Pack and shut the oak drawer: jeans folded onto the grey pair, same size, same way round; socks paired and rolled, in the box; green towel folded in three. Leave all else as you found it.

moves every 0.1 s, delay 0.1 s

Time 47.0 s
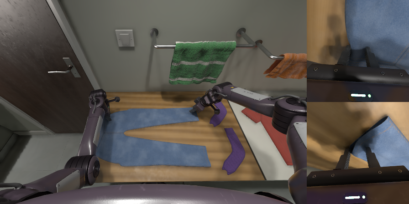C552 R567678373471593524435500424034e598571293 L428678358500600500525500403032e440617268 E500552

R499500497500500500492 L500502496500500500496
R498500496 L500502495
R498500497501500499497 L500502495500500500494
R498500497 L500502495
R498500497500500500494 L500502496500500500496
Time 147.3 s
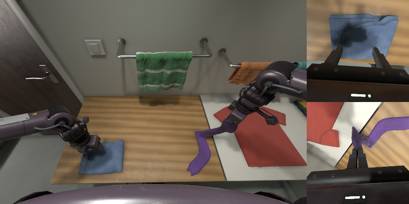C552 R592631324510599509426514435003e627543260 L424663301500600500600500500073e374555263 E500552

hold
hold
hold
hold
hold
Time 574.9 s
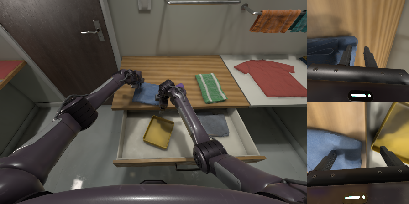C552 R512666374489597522502522403108e548610278 L478653418515573567516432571029e441582303 E500552

hold
L500498497500500500495
hold
L500499498500500500495
hold
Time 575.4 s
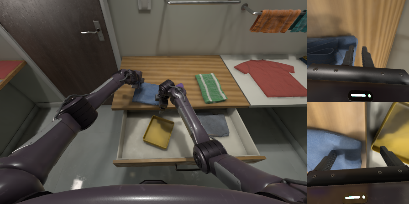C552 R512666374489597522502522403108e548610278 L478653418515573566516432571014e441582303 E500552

L501498498500500500495
hold
L500498497500500500497
hold
hold
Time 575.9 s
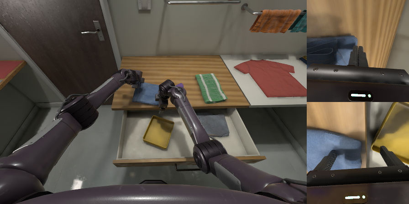C552 R512666374489597522502522403108e548610278 L478653418515573566516432571001e441582303 E500552

R501501498e496500503 L500498497
Re496504502 Le499504501
Re496508503 L500498498e497508501
Re497511504 Le496510502
Re496514504 L500498498e494512502
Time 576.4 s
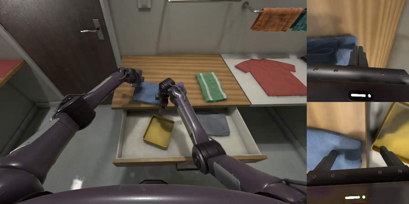C552 R512662374489597522502522403108e547610278 L479649418516573566516432571001e438581303 E500552

Re495515504 Le494513502
Re495515504 Le496513502
Re495514504 Le498512502
Re495512504 Le499511502
Re496510505 Le500509502
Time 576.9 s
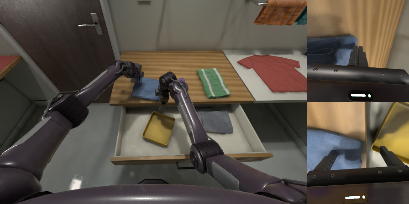C552 R512651374489597522502522403108e545609277 L479638418516573566516432571001e433579303 E500552

R501502497e497507505 L500499499e501506502
Re498504504 L500500499e503503502
R501502498
hold
hold
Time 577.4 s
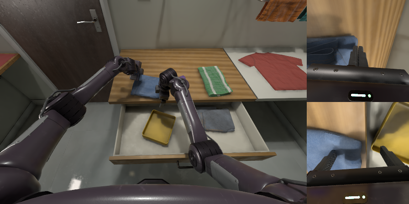C552 R512649374489597522502522403108e544609278 L478636418515573566516432571001e432578304 E500552

hold
hold
L501502502500502501500
L502504506501504501500
L503505506501504500500
L502506503500504500500
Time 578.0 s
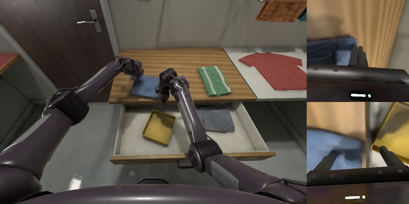C552 R512649374489597522502522403108e544609278 L479638421518573566520432570001e436577305 E500552

L500506501
L500507499
L500508497
L501509497
L500510497
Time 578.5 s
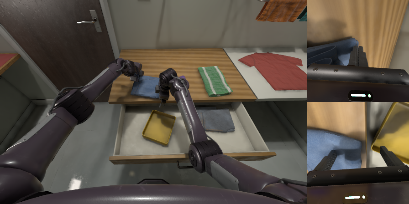C552 R512649374489597522502522403108e544609278 L479642421519573565521432570001e440577305 E500552

L500509498
L500506497
hold
hold
hold
hold
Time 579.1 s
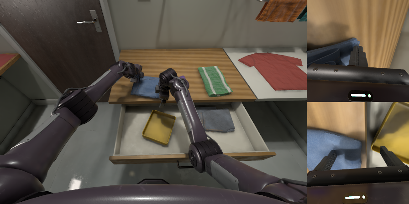C552 R512649375489597522502522403108e544609278 L479644422519573566521431569000e442577305 E500552

hold
R501504497500501500500 L498503493
R501506495502501500500 L495502490499499500500
R501507494503500499500 L494502488498498500500
R501507495504500499500 L494502488498497500500
R502507496504500500500 L494502488
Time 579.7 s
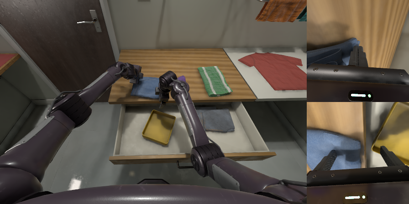C552 R512650374489595529502529404108e547612275 L478644419518573566519432571000e435580303 E500552

R501507496504500500500 L493503488499498501500
R501506495504501500500 L493502488498497501500
R501506495504501500497 L494502489
R501506496504500500500 L494502489498498501500
R501506497504500500500 L495502489499498501500
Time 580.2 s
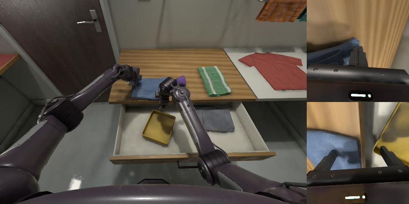C552 R512651373489591539502540408106e553615270 L475644414515574565517433572000e428583301 E500552

R501505497 L496502492499498500500
hold
R501504497
hold
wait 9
R501505497501500500497 L496502494499499501500
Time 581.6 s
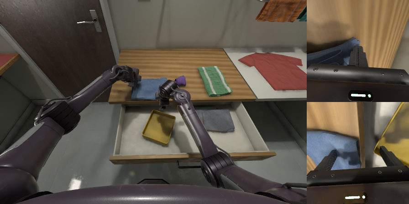C552 R512652373489590542502543410106e555616269 L474644412514574565516433573000e426584300 E500552

R501506496503500500500 L495502490499498501500
R501506496504500500500 L494502488499498500500
R501506496504500500500 L495502488498498500500
R501506496504500500500 L495502489498498501500
R501506497504500500500 L495502489499498501500
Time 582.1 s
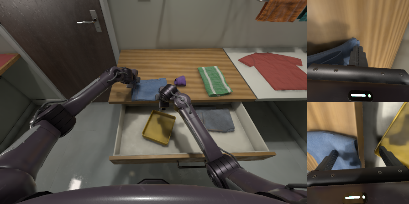C552 R512653372488586550502551414104e562617266 L472644408512575565514434574000e422586297 E500552

R501506497504501500497 L495502488499498500500
R501506497504501500500 L495502488498497500500
R501506496504500500500 L495502488
R501506496504500500500 L496502489499498501500
L497502493
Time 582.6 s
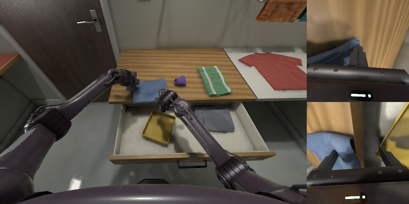C552 R512654372488579560501560420102e569617264 L470644403509576565511435575000e417588295 E500552

hold
hold
hold
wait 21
L498492498
L498483499499500500507
